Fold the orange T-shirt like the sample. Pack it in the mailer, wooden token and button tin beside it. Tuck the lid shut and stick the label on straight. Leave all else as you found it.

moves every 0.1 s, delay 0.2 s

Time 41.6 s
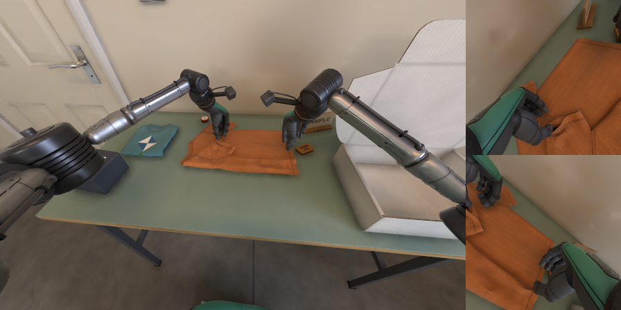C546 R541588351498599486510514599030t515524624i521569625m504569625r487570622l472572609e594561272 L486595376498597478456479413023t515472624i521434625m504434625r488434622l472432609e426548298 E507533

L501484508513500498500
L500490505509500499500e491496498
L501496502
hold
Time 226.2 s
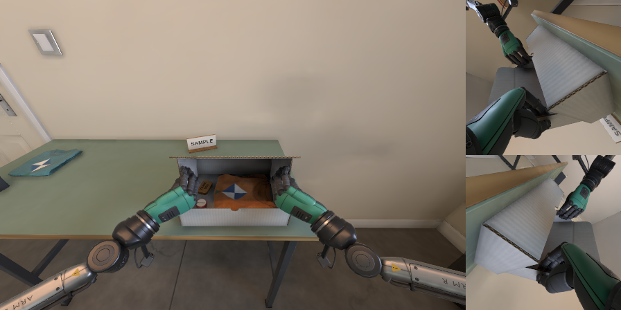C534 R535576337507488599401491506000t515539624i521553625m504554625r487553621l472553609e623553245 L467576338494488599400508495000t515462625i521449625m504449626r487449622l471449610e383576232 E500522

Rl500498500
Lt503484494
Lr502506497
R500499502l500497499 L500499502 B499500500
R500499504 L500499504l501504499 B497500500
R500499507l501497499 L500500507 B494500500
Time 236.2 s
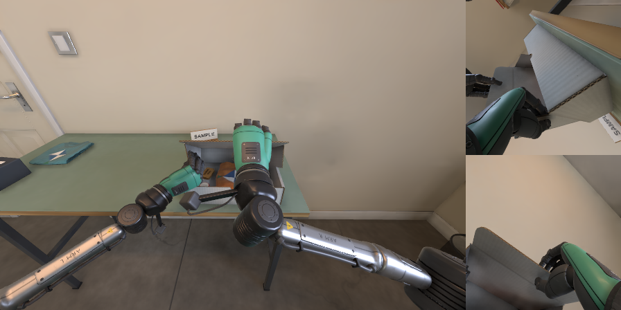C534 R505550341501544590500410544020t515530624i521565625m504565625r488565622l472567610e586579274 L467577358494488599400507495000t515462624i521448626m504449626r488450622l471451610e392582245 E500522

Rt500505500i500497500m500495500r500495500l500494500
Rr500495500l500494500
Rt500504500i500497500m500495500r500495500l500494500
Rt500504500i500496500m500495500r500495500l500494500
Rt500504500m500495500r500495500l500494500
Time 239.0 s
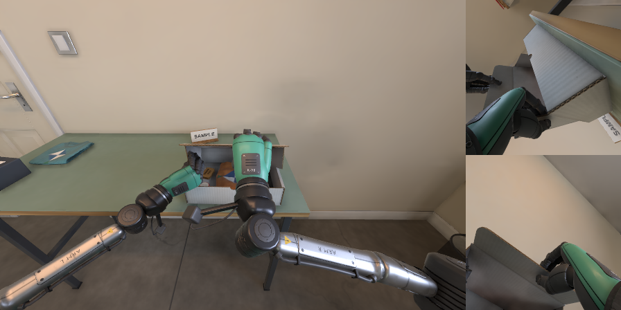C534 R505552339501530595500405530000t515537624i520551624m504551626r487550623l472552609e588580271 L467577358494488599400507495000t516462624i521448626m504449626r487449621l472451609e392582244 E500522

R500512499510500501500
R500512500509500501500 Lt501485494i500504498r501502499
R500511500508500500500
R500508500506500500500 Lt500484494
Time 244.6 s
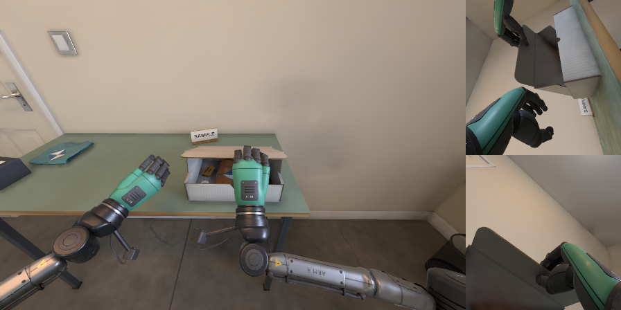C534 R505559338501510599499401510000t515537625i521552625m504550626r487550622l472553609e589583268 L442576345478517596414544473032t515477624i521430626m504430625r487429621l473427609e381573224 E500522

L500500499500500500500
hold
L497498502498499497500t500505500i500494500m500494500r500494500l500494500
L492497506494497493500t500511500i500489500m500489500r500489500l501492500
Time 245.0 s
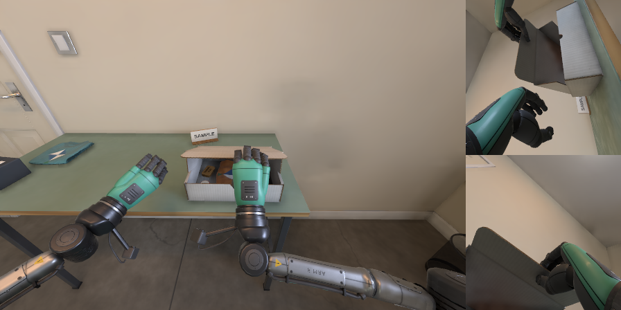C534 R505559338501510599499401510000t515537624i521552624m504550626r487550622l472553609e589583268 L442576345478519596415545472032t515477624i521430626m504430625r487429621l473427609e381573224 E500522

L487497511490495489500m500490500l500492500
L486497514489494487500r500494500l500494500
L488497516488494487500l499496500
L489497517488495487500
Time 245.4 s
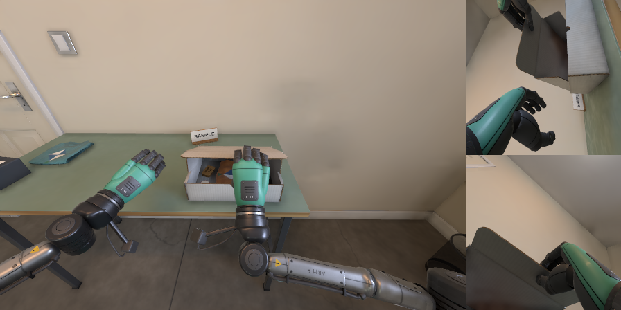C534 R505559338501510599499401510000t515537624i521552624m504550626r487550622l472553609e589583268 L437576350476535590426553460053t515487624i521419626m504419626r487418621l473417609e378567228 E500522

L490496519489495487500
Rt501515495 L492497520489494487500
L494497520489494488500
L497497520489495488500
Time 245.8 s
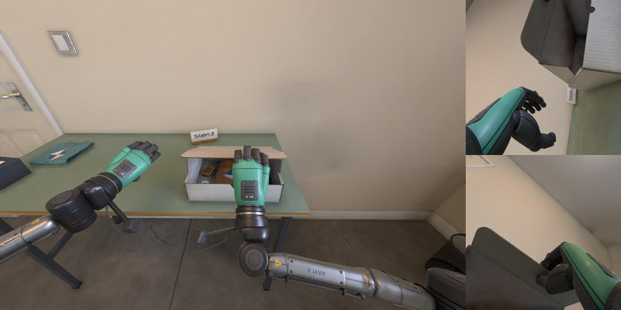C534 R505559338501510599499401510000t515537624i521552624m504550626r487550622l472553609e589583268 L433575356477551583438558447054t515488624i521419626m504419626r487418621l472416609e378564235 E500522

Rl501498500 L499499520488497488500
L500501521487500489500
L502503522487503490500
Rl501497499 L504506524486504490500
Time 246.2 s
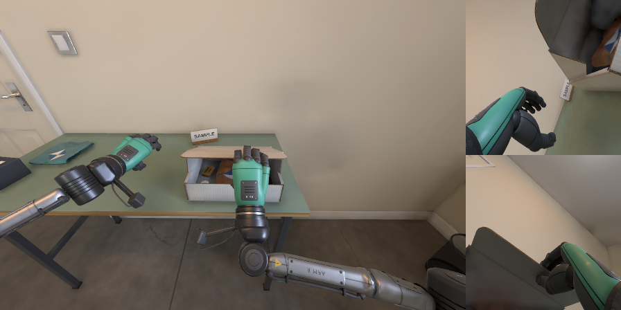C534 R505559338501510599499401510000t515537624i521552624m504550626r487550622l472553610e589583268 L432576364483568571450557434054t515488624i521419626m504419626r487418621l472416609e380563244 E500522

L506509525486505490500
L507511526487504491500
L508512526487504491500
L508512526487504491500
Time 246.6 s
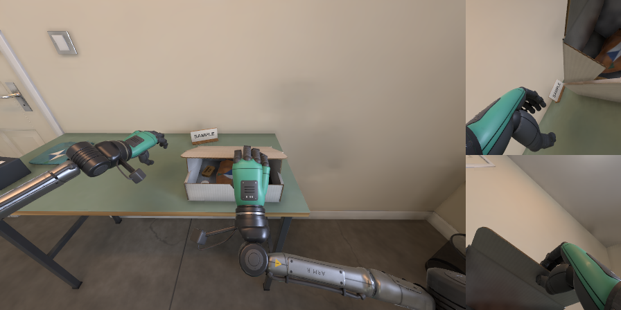C534 R505559338501510599499401510000t515537624i521552624m504550626r487550622l472553610e589583268 L434580374497582557453549427054t515488624i521419626m504419626r487418621l472416609e385561255 E500522

L508511524488504491500
L509510523489504492500
L510510521491504492500
L512509520492503492500
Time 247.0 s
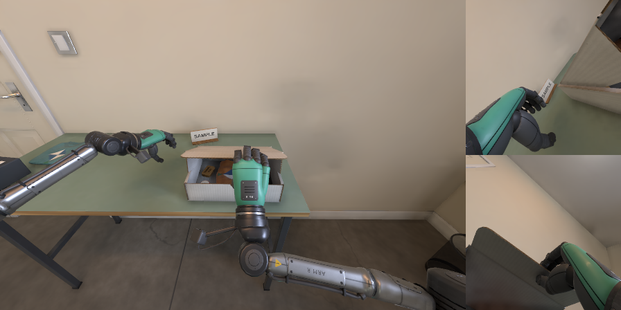C534 R505559338501510599499401510000t515537624i521552624m504550626r487550622l472553610e589583268 L438585384511590541455541421054t515488624i521419626m504419626r487418621l472416609e394561267 E500522

Rl500497499 L512509519493503493500
L513508519494503493500
L513509518494503493500
Rl501497499 L513509517494502494500
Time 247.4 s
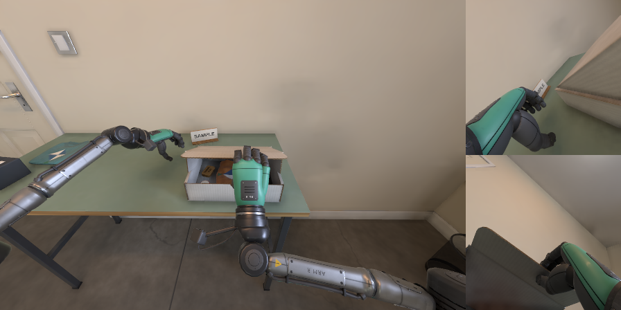C534 R505559338501510599499401510000t515537624i521552624m504550626r487550622l471552610e589583268 L444589392523592530455538419054t515488624i521419626m504419626r487418621l472416609e405562277 E500522

L513507516494502494500
L512507515494502495500
L510506510496501496500
L505503505
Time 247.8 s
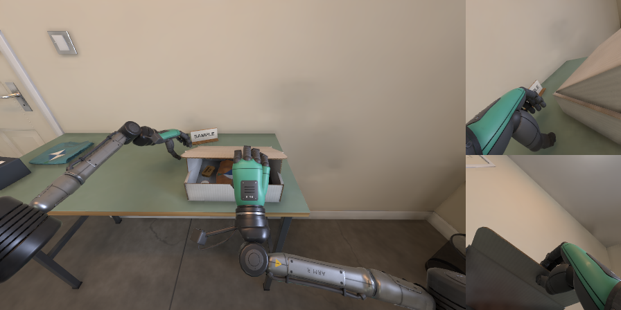C534 R505559338501510599499401510000t515537624i521551624m504550626r487550622l471552610e589583268 L450593398533592521455534418054t515488624i521419626m504419626r487418621l472416609e420558287 E500522

hold
L499499500500500500500
hold
hold
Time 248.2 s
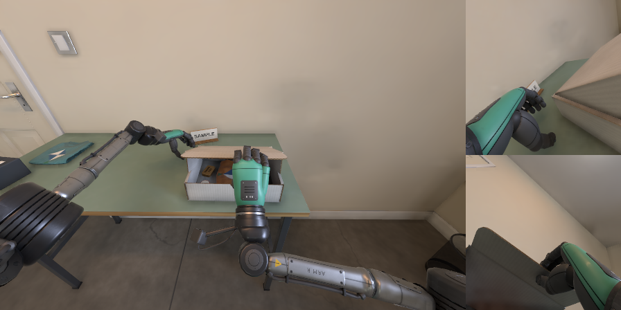C534 R505559338501510599499401510000t515537625i521551624m504550625r487550622l472552610e589583268 L451594400534592519455534417054t515488624i521419626m504419626r487418621l472416609e424556288 E500522

Rl501497499
L502500500
L505501501
L509501502
L511501502
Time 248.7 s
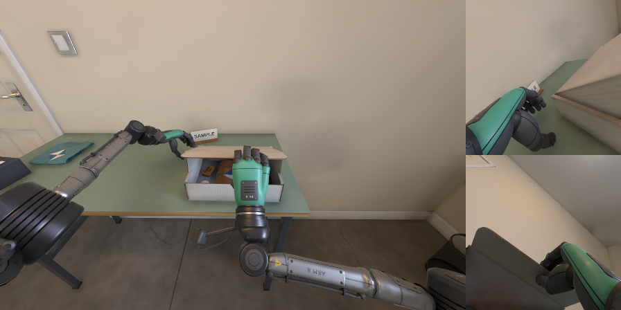C534 R505559338501510599499401510000t515537625i521551624m504550625r487550622l472552610e589583268 L452594400534592519455534417054t515488624i521419626m504419626r487418621l472416609e424556289 E500522

L512501501
L513502500
L513502500
L513502500
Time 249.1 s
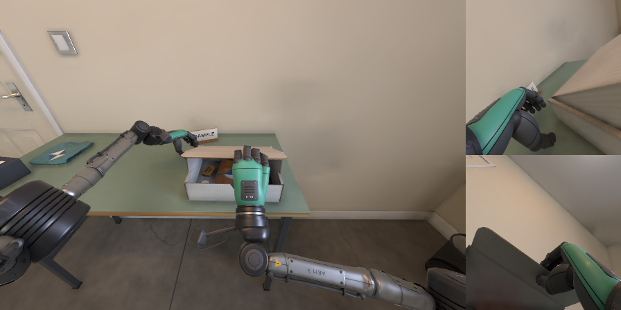C534 R505559338501510599499401510000t515537625i521551624m504550625r487550622l472552610e589583268 L456594400535592519455534417054t515488624i521419626m504419626r487418621l472416609e426557289 E500522

L513501499
L512501497
L510502496
L509502495
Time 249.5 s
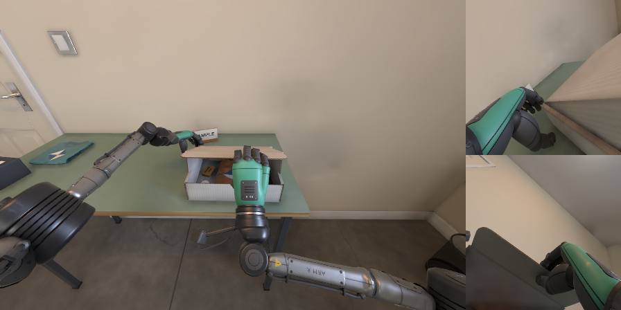C534 R505559338501510599499401510000t515537625i521551624m504550625r487550622l472552610e589583268 L462595400534592519455534417054t515488624i521419626m504419626r487418621l472416609e427558289 E500522

L507501496
hold
hold
hold
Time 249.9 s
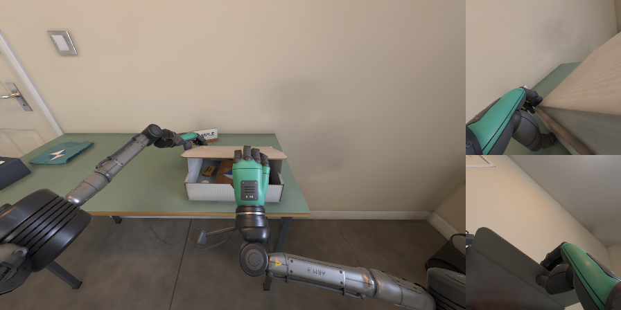C534 R505559338501510599499401510000t515537625i521551624m504550625r487550622l472552610e589583268 L465596399534592519455534417054t514488624i521419626m504419626r487418621l472416609e426560288 E500522

hold
Lt501501500
R500501500503500501500t502521492i500496499m501493496r502492496e499498502
R500503501507500501500t502522491i500495498r502491495e498498503
R500505503511500501500 Lt502500501
R500506503514500501500l501496499
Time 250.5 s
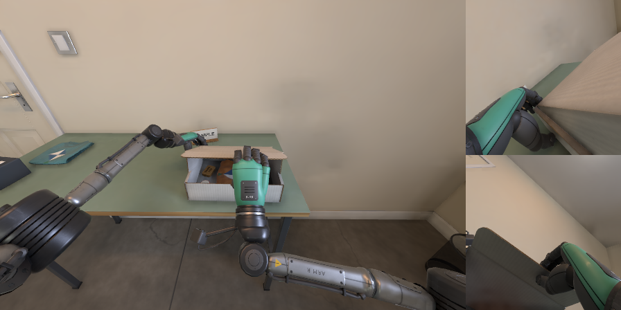C534 R505559338500508600499400508000t515537624i521551625m504550625r487550622l472552610e589583268 L465596399534592519455534417055t514488624i521419626m504419626r487418621l472416609e426560288 E500522

R500507502514500501500 Lt500499500
R500509501514500501500i499496499r503491495l502495498 Li501501500
R500511501513500501500
R500511501511500501500t503522491 Li501502500
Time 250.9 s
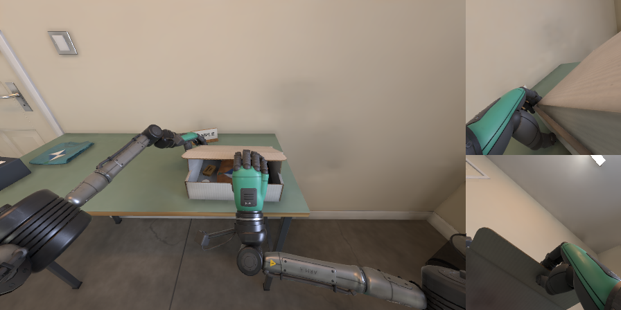C534 R505561339501487599499401487000t515537624i521551624m504550625r486550622l471554610e587583269 L465596399534592519455534417055t515488625i520417626m504419626r487418621l472416609e426560288 E500522

R500511501510500502500 Li501503500
R500510502509500502500 Li501504500
R500509502506500502500 Lt500501500
R500504503503500502500 Li502505500
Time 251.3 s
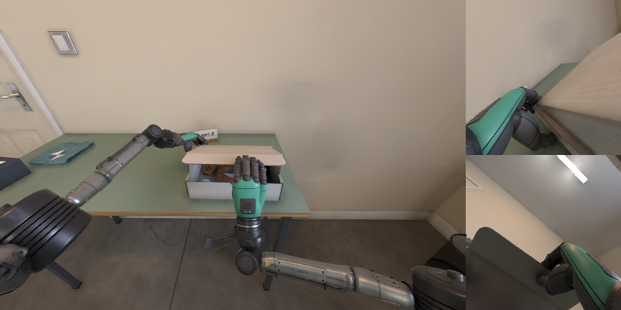C534 R505565338501475597498403475000t515537624i520551625m504550625r487550622l471554610e584585269 L464596399534592519456534417055t515488624i520416625m504419626r487418621l472416609e426560288 E500522

Li502506500
R500500503
Li502507500
R500501502501500502500
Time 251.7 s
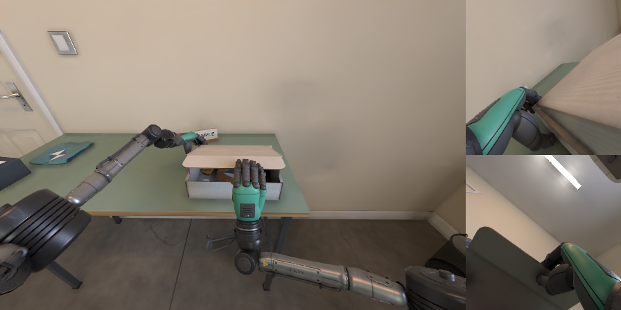C534 R505566338501471596498404471000t515537624i520551625m504550625r487550622l471554610e584585269 L464596399534592519456534417056t515488624i520416625m504419626r487418621l472416609e426560288 E500522

R500502502502500502500 Li502508500
R500504503503500502500 Li502508499
R500506504504500502500
R500507505505500501500 L503500498i502508499
R499507506505499501500t503521492i500496498r502491495l504493498
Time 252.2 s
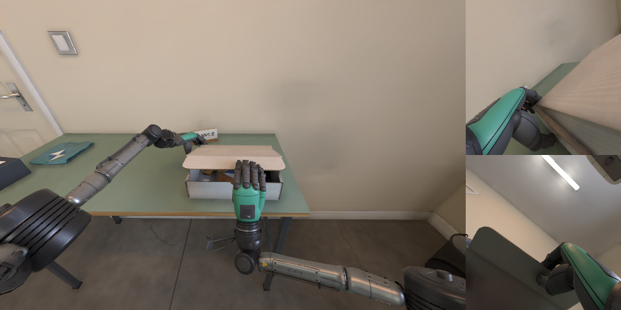C534 R505567338501468595498405468000t515537624i520551625m504550625r487550622l471554610e583586270 L464596399534592519456534417056t514489624i520417625m504419626r487418621l472416609e426560288 E500522

R499508508505499502500 Lt501499500i503509500
R499509509505500502500
R499509509505500501500 Li503510500
R498508509504499501500
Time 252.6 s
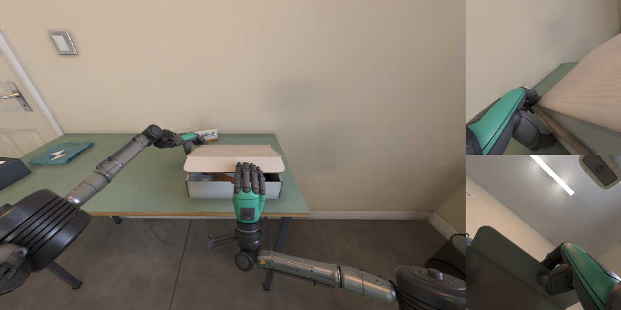C534 R505570339501461592498408461000t515538624i520552625m504551626r488551622l472554610e580586271 L464596400534592520457534416056t514488624i520416625m504419626r487418621l472416609e426560288 E500522

R498506509503499501500 Li503511500
Li503512500
hold
Lt502499500
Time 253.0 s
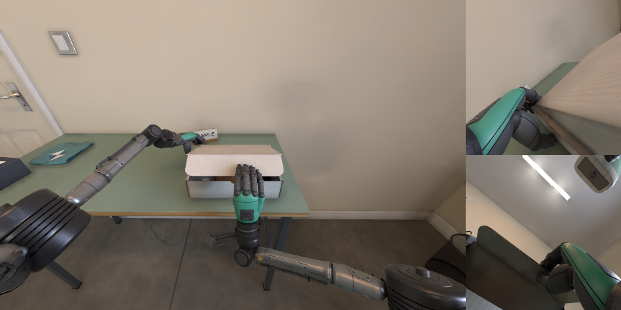C534 R505572341501457590498410457000t515539624i520552625m504551625r488550622l473550610e577587271 L464596400534592520457534416056t514488624i520416625m504419626r487418621l472416609e426560288 E500522

Li504512499
R498498502498499501500
R498495500496499501500m501491495r501492495l501498499
R499492499494499501500 Li503512499
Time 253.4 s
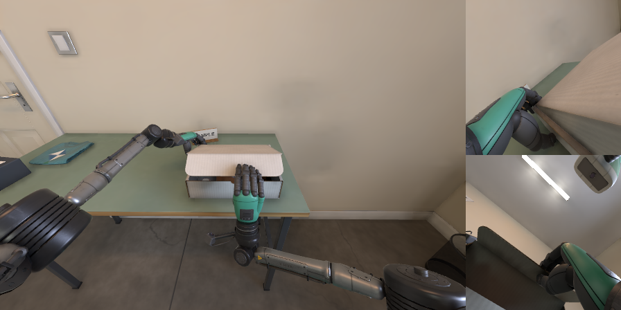C534 R505572341501457590498410457000t515539624i520552625m504551625r488550622l473550609e577587271 L464596400534592520457534416056t515489624i521418625m504419626r487418621l472416609e426560288 E500522

R499489499493500501500
R499488499492500501500 L504500497t501498500
R499488500492499501500 Lt501497500i501509499
R499490500494499501500
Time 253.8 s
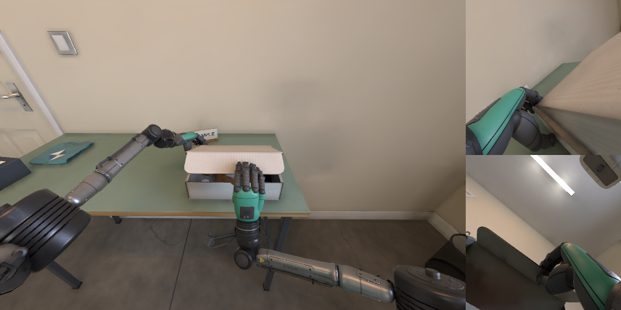C534 R505568340501466594498406466000t515538624i520551625m504550625r487550621l472550609e581586270 L464596399534592520456534417055t515489624i523421625m504419626r487418621l472416609e426560288 E500522

hold
R499498501 Li500506500
hold
Li500505500
